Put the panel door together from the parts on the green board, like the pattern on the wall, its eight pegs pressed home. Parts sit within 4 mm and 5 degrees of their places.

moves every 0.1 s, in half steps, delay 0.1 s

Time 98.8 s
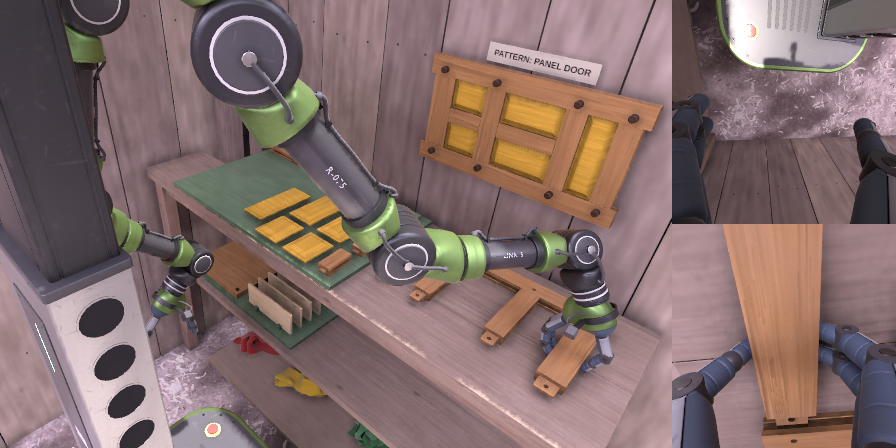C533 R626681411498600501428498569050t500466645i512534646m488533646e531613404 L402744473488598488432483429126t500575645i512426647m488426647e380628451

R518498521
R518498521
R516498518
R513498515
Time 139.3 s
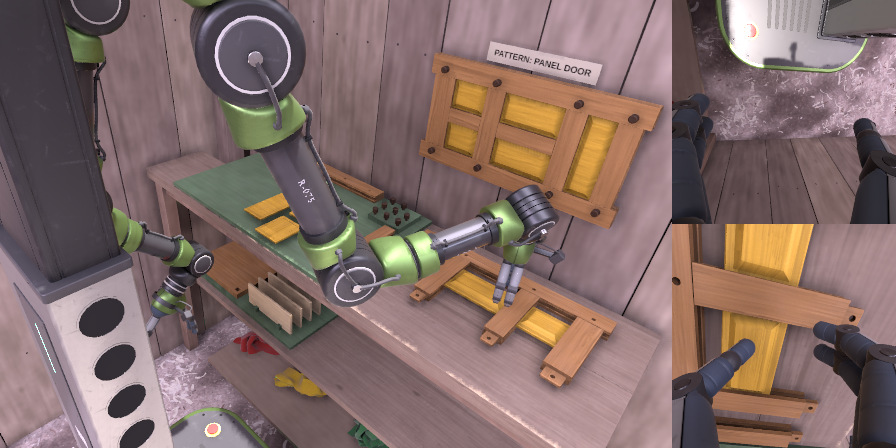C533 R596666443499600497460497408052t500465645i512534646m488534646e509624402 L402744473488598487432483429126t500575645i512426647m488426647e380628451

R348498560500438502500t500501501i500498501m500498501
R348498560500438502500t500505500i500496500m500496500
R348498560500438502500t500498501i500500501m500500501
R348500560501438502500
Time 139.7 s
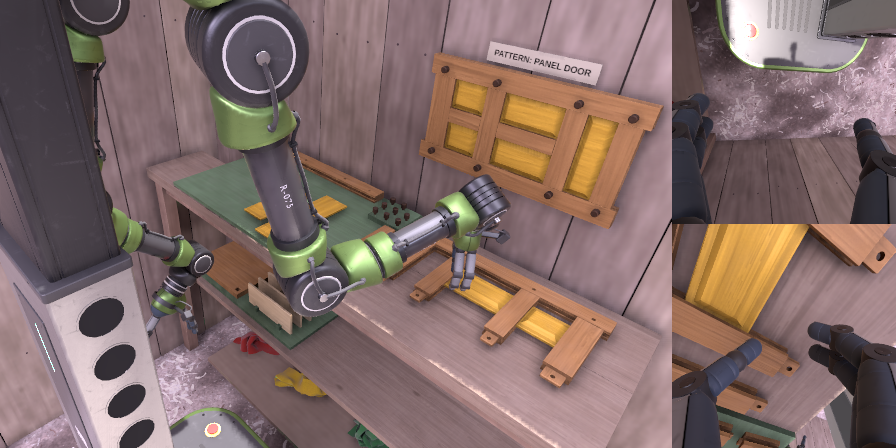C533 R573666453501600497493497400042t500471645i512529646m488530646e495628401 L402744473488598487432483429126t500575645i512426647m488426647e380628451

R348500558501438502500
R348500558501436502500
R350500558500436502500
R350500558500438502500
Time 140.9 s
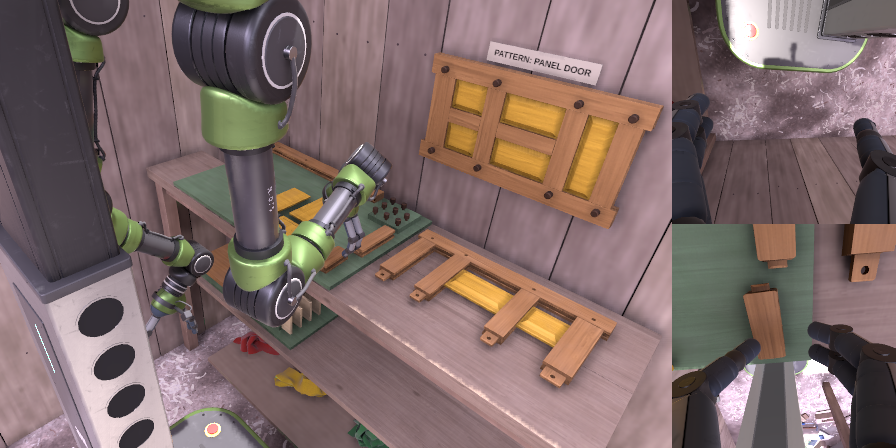C533 R511666477502600498573497432044t500469645i512530647m488530647e479631395 L402744473488598487432483429126t500575645i512426647m488426647e380628451

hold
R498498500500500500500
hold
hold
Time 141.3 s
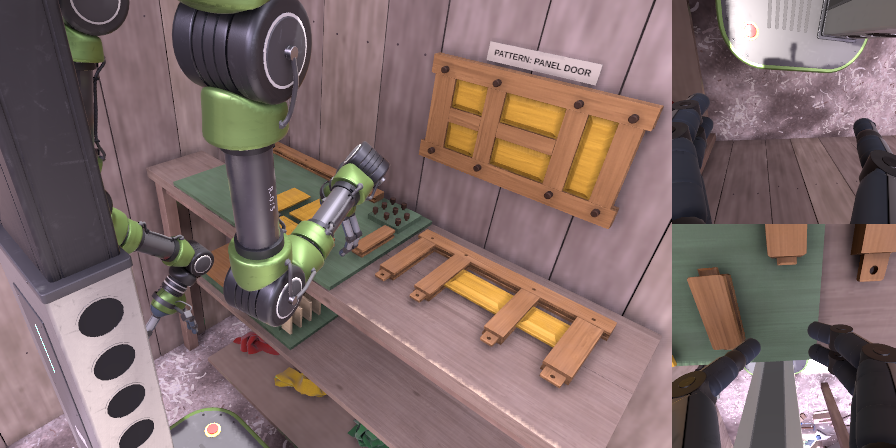C533 R509666478501600499575498434044t500469645i512530647m488530647e479631396 L402744473488598487432483429126t500575645i512426647m488426647e380628451

R490500514
R478500532
R461500560
R448500580
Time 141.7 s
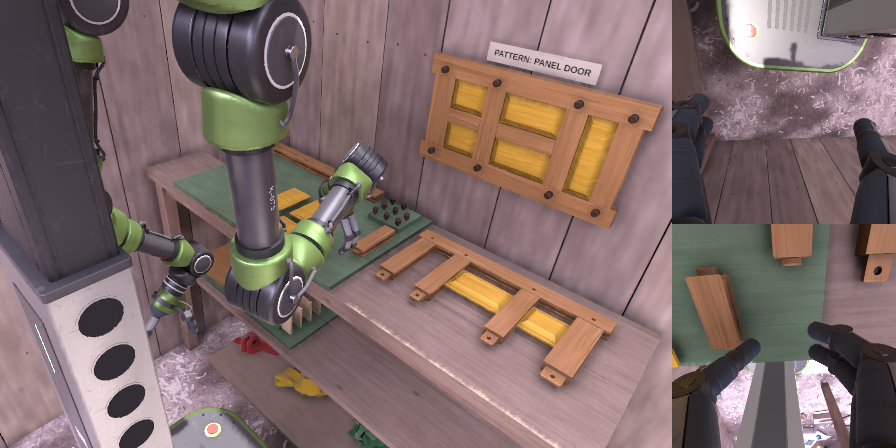C533 R508666480502600498575498434044t500469645i512530647m488530647e479631397 L402744473488598487432483429126t500575645i512426647m488426647e380628451

R448498580500502498500
R455498565
R472498540
hold
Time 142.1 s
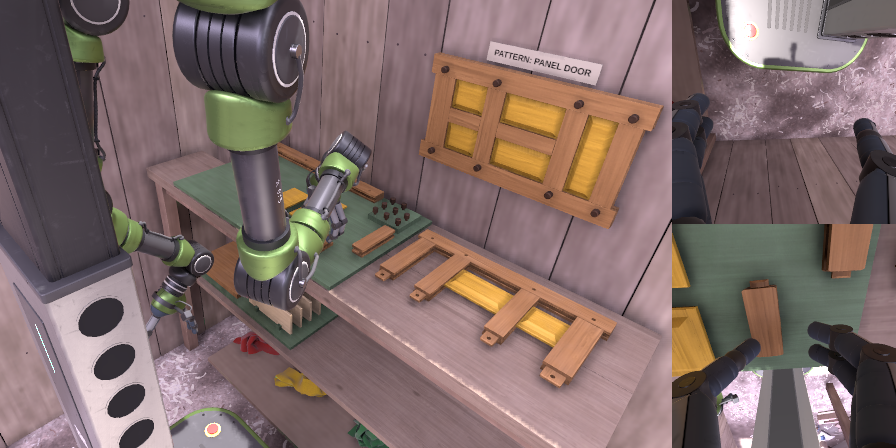C533 R501666492502600498575497434044t500469645i512530647m488530647e481630404 L402744473488598487432482429126t500575645i512426647m488426647e380628451

hold
hold
hold
hold
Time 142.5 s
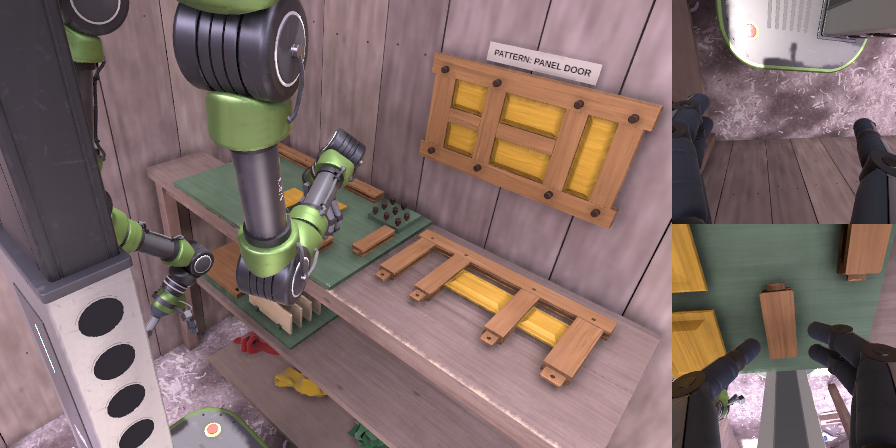C533 R499666495503600498574497433044t500469645i512530647m488530647e482630405 L402744473488598487432483429126t500575645i512426647m488426647e381628451

hold
R499500496
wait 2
R500500498
hold
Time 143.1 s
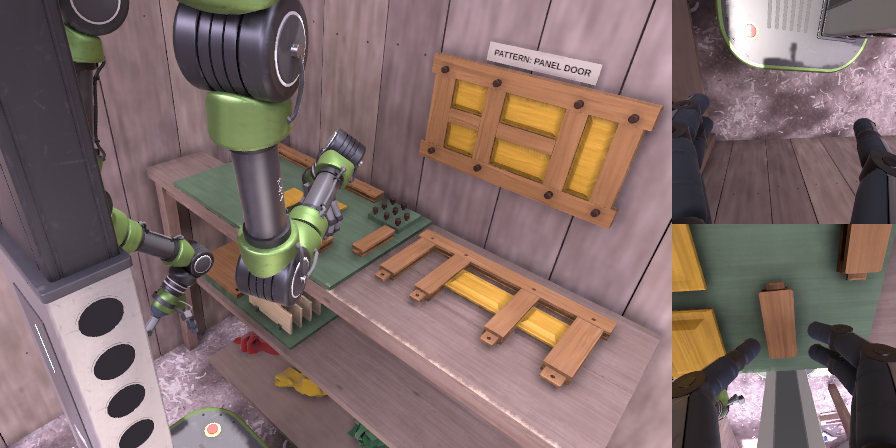C533 R499666495502600498575497433044t500469645i512530647m488530647e482630405 L402744473488598487432483429126t500575645i512426647m488426647e380628451

hold
R498508500
R498520501
R497536503500500502500
R497546503
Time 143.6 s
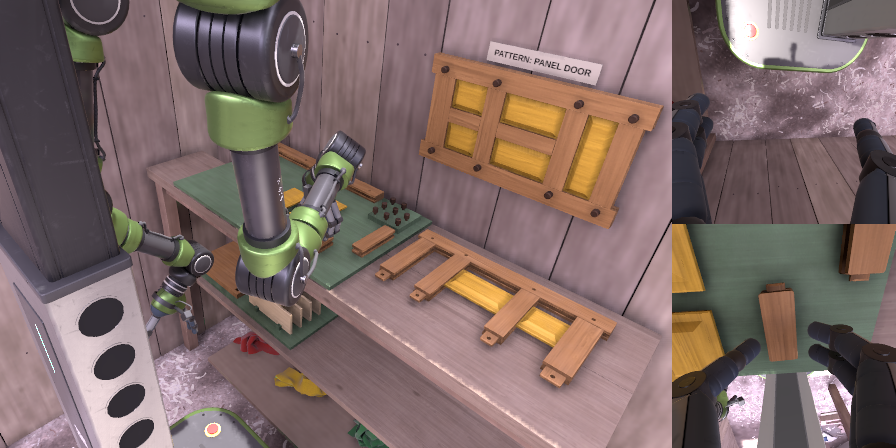C533 R499668495502600498575497433044t500469645i512530647m488530647e482630405 L402744473488598487432483429126t500575645i512426647m488426647e380628451

R497548503
R498546501
R498536500
R499528498
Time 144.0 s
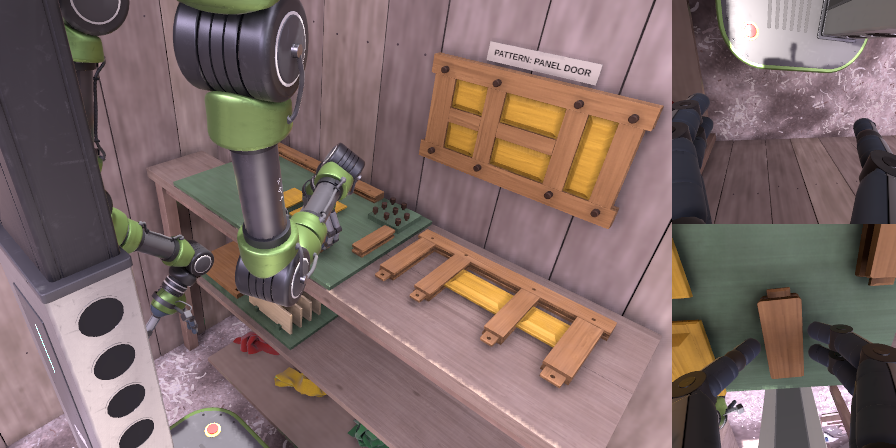C533 R499676496501600498575497433044t500469645i512530647m488530647e481630405 L402744473488598487432483429126t500575645i512426647m488426647e380628451

hold
hold
hold
hold
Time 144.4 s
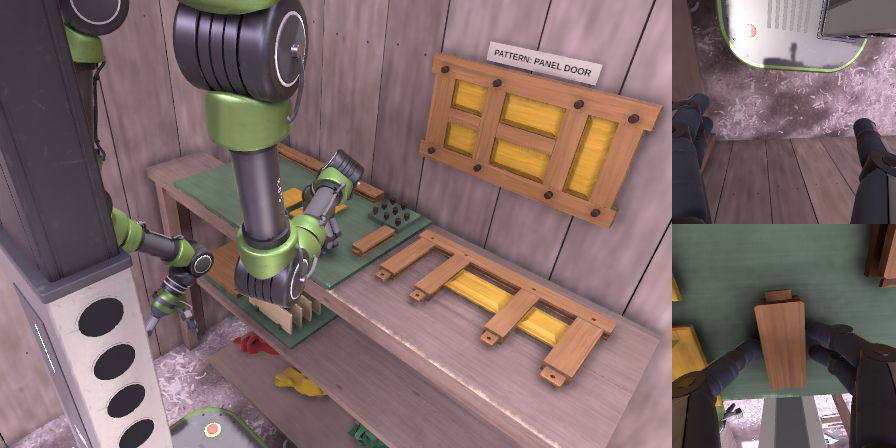C533 R499678496502600498575498433044t500469645i512530647m488530647e481630404 L402744473488598487432483429126t500575645i512426647m488426647e380628451

Rt500508501i500491500m500491500
Rt500511501i500488500m500487500
Rt500503500i500498500m500498500
Rt500510496i500492497m500492497
Rt500523489i500482493m500482493
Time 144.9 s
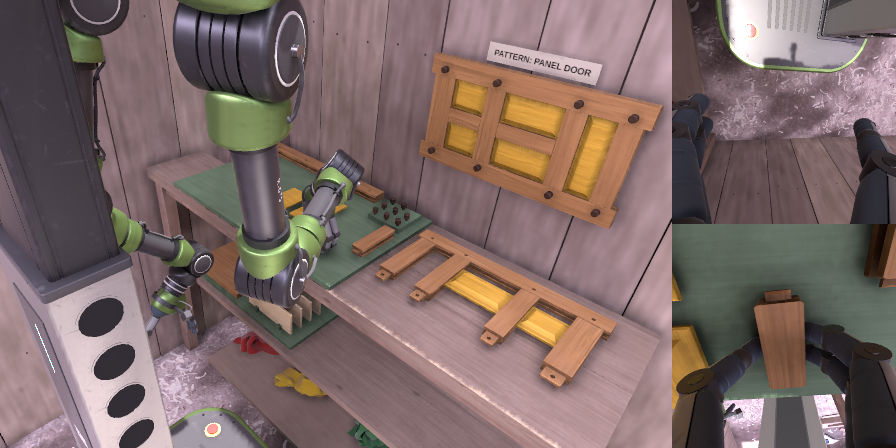C533 R499678496502600498575498433032t500475646i512524647m488524647e481630404 L402744473488598487432483429126t500575645i512426647m488426647e381628451

Rt500533483i500473489m500473489
hold
Ri500472489m500473489
Rt500529486
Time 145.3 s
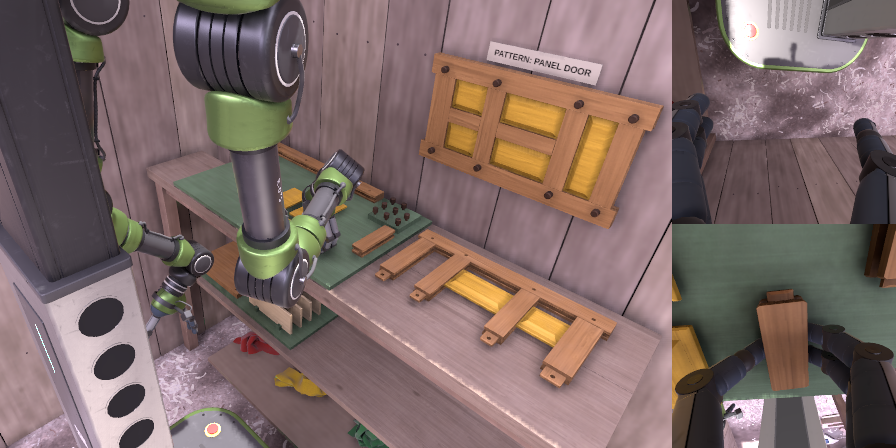C533 R499678496502600498575498433027t500479643i512523646m488523646e481630404 L402744473488598487432483429126t500575645i512426647m488426647e381628451

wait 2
R499488498
R500476498
R503456495
R511440488500504500500
R528434470500514500500
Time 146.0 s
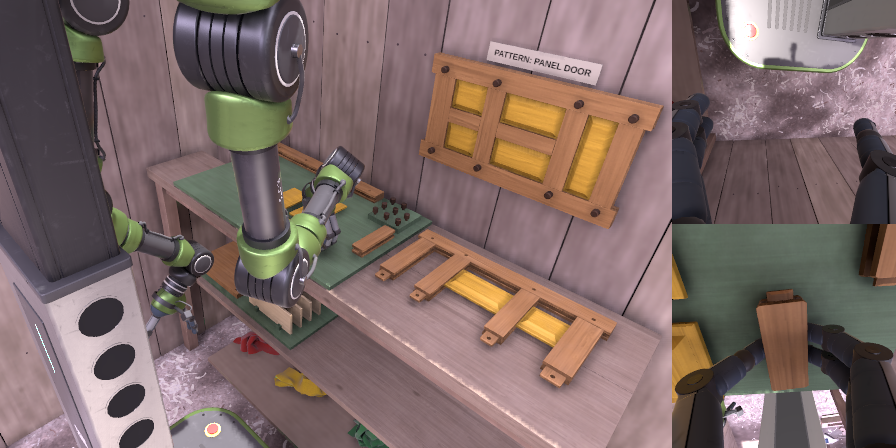C533 R499676496502600498575498433027t500479644i512523646m488523646e481630404 L402744473488598487432483429126t500575645i512426647m488426647e380628451

R549438450500526500500
R574452425500538500500
R593468405498548500500
R609482393498556500500
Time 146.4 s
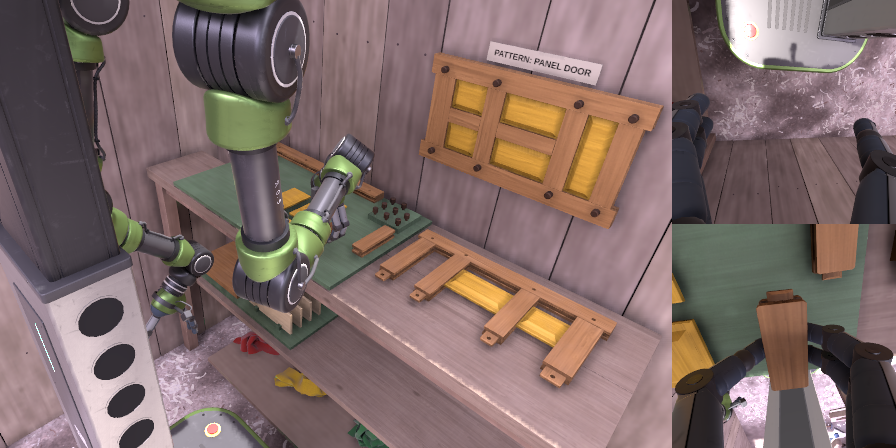C533 R505666489501600498567498425027t500479644i512523646m488523646e481630401 L402744473488598487432482429126t500575645i512426647m488426647e381628451

R614492386498560500500
R617496382498562500500
R618498380500562498500
R620500381499562498500
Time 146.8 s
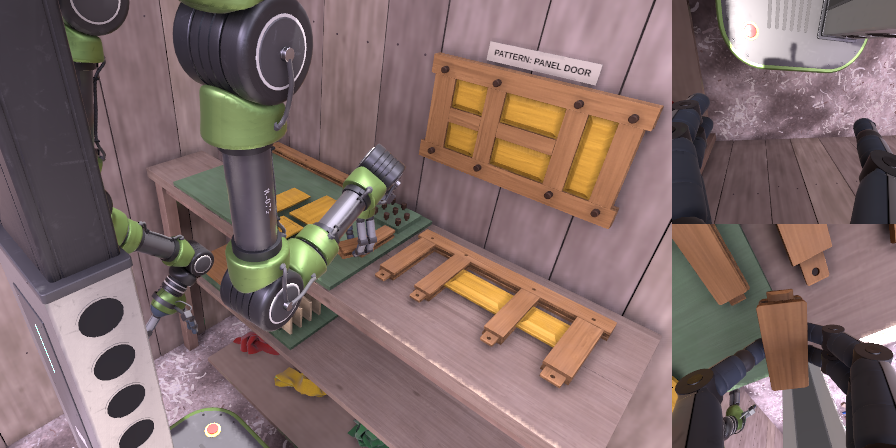C533 R521664474500600498544498410027t500479644i512523646m488523646e478631393 L402744473488598487432483429126t500575645i512426647m488426647e381628451

R620500381499562498500t500528487i500472488m500472488
R620500381498562500500
R622500381499562498500
R622500381499562498500
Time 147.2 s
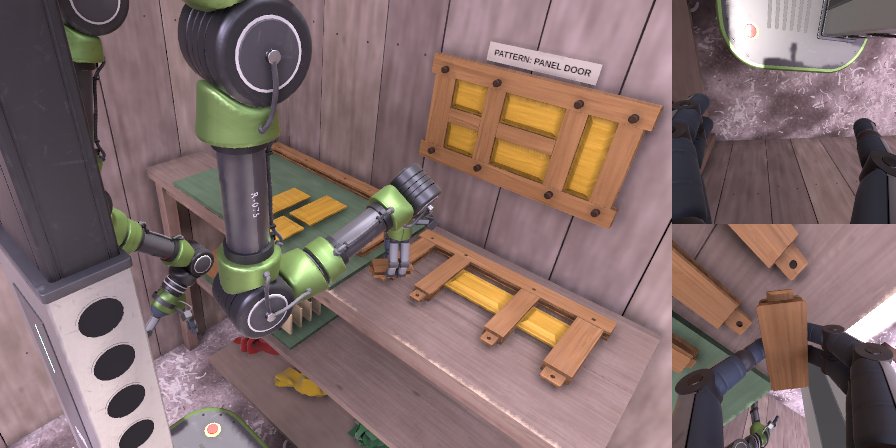C533 R542664453499600498507498400027t500479644i512522646m488523646e475631391 L402744473488598487432483429126t500575645i512426647m488426647e380628451

R622500381499562498500
R622500379498562500500
R620500379498562500500
R622500381499562498500
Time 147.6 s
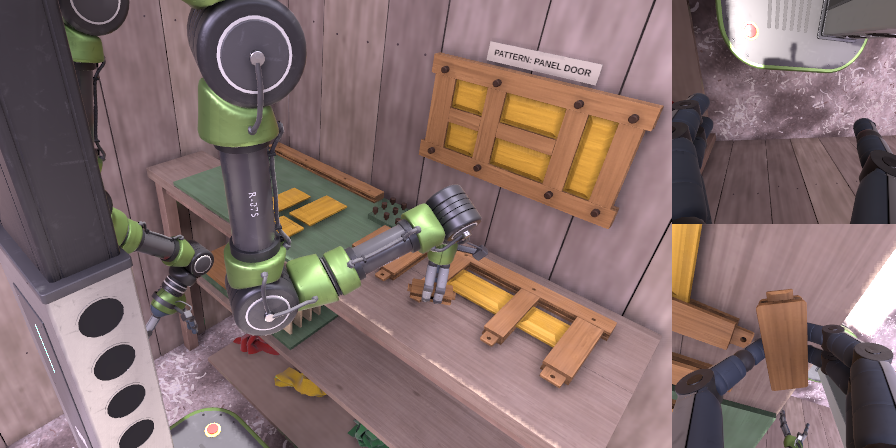C533 R561664434498600498473498404027t500479644i512522646m488523646e479631392 L402744473488598487432483429126t500575645i512426647m488426647e380628451

R619502383499562498500
R611510389499556498500
R601520399498546500500
R583540419498532500500
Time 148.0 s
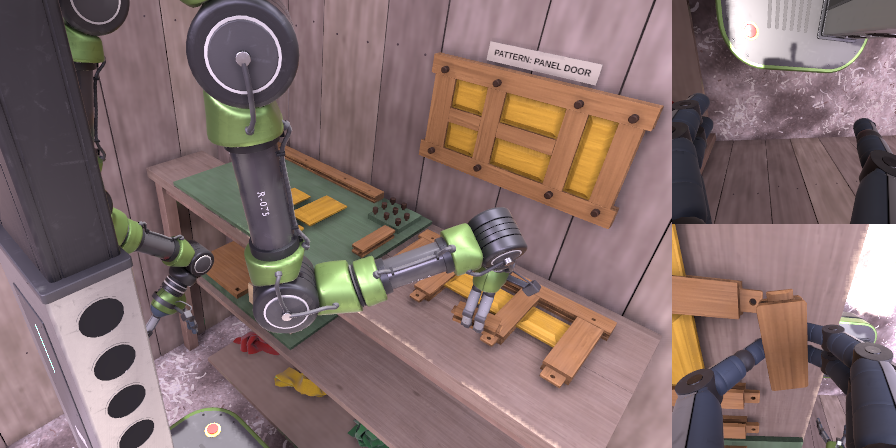C533 R578664418498600499446498416027t500479644i512522646m488523646e488630393 L402744473488598487432483429126t500575645i512426647m488426647e380628451

R565556438
R543566457499508498500
R525568473499504498500
R512558486
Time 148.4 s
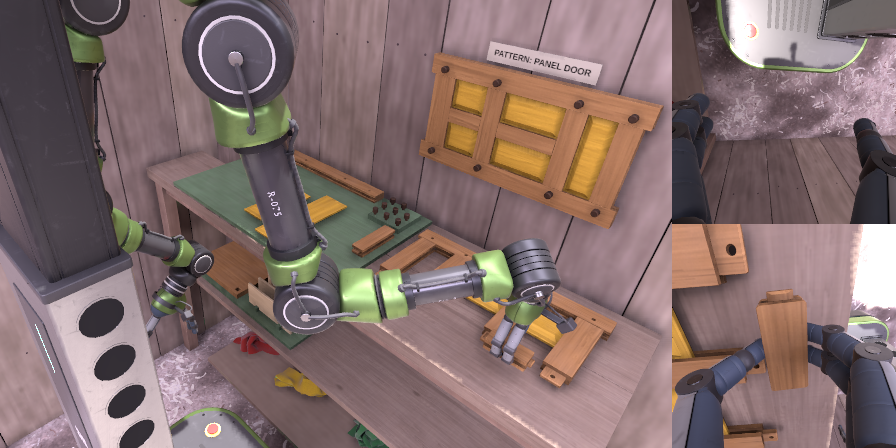C533 R592672404497600499432497427027t500479644i512522646m488523646e496629392 L402744473488598487432483429126t500575645i512426647m488426647e380628451

R503548495
R500532498
R498518500
R498508500
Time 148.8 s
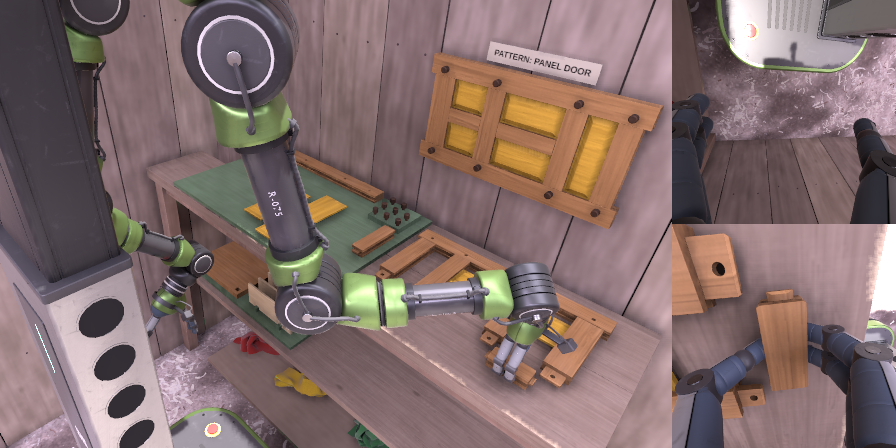C533 R594681403498600498431497428027t500479644i512522646m488523646e497629392 L402744473488598487432483429126t500575645i512426647m488426647e380628451

hold
hold
hold
R501502504
R503502511500502500500
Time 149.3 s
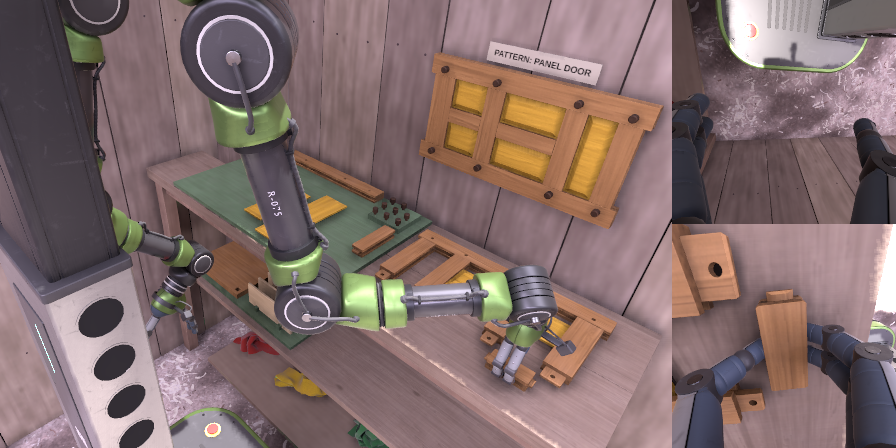C533 R594682403498600498431497428027t500479644i512522646m488522646e497628392 L402744473488598487432483429126t500575645i512426647m488426647e381628451

R508502516
R511502521
R515502522
R517502523
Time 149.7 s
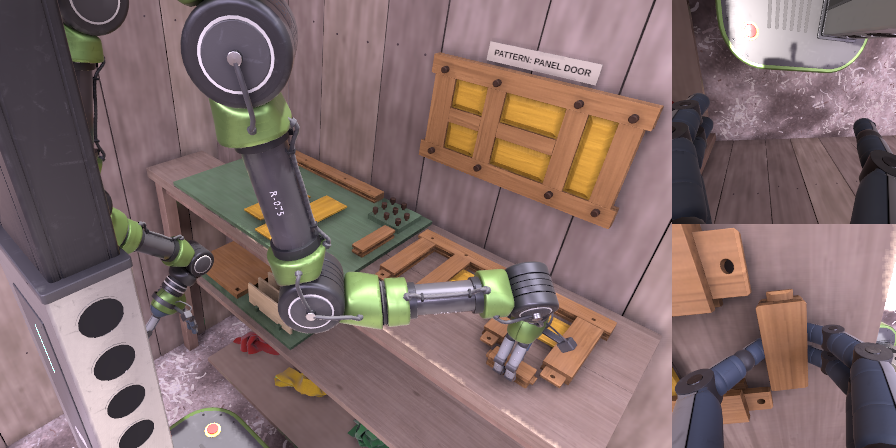C533 R595682404498600498430497428027t500479644i512522646m488522646e498628392 L402744473488598488432483429126t500575645i512426647m488426647e381628451

R521500526t500527488i500472488
R522500528
R524502528
R524500528
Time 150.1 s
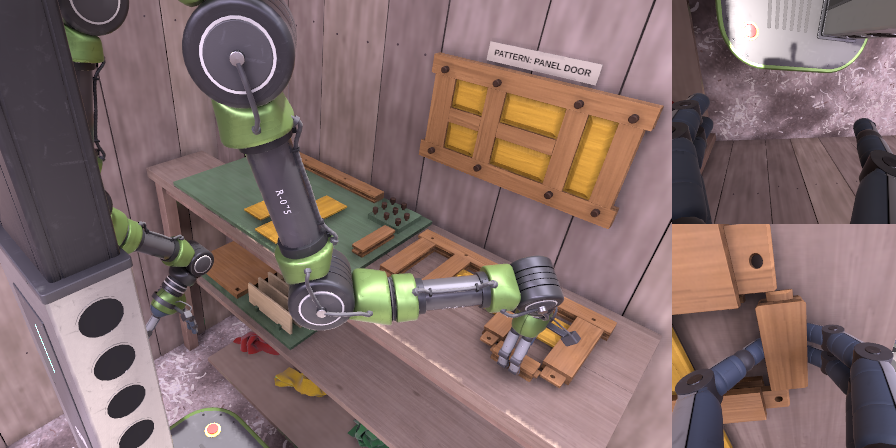C533 R598682408498600498430497428027t500479644i512522646m488522646e501627393 L402744473488598487432483429126t500575645i512426647m488426647e381628451

R529500532
R534500537
R534500537
R531500534
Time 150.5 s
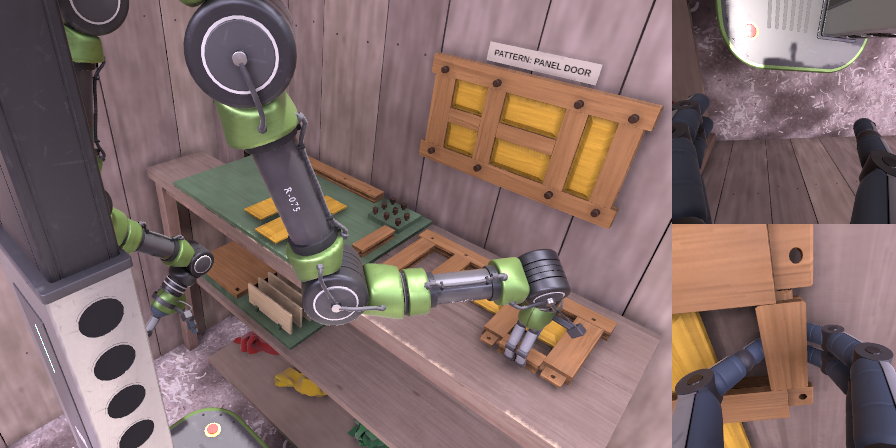C533 R603682413497600498430497428027t500479644i512522646m488522646e506626394 L402744473488598487432483429126t500575645i512426647m488426647e380628451

R519500523
Rt500521492i500478492m500479492
Rt500507498i500492498m500492498
Rt500499500i500501500m500501500
